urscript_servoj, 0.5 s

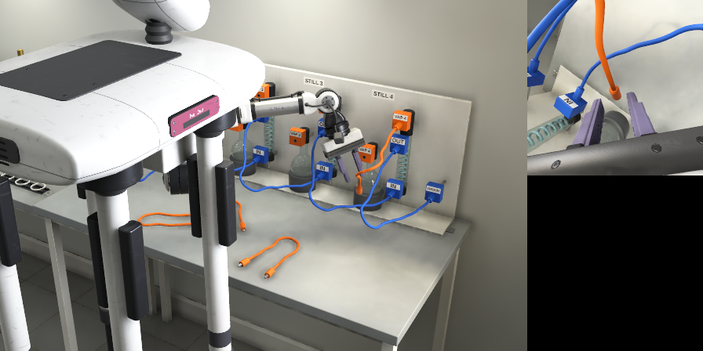R joints -39 85 84 97 -99 -76 -97, 767 -174 165, 1 -42 -91, -65 69 -32, 32. Torso joints 677. Base. Camera -819 -816 999, 77 46 -44, 51 -86 1
servoj([-0.6829, 1.4757, 1.4587, 1.6863, -1.7194, -1.3262, -1.6924])
rq_move(180)
set_torso([0.677])
set_base([0.000, 0.000, 0.0000])

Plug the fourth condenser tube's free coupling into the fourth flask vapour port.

servoj([-0.6463, 1.4391, 1.5042, 1.6775, -1.6513, -1.2936, -1.7003])
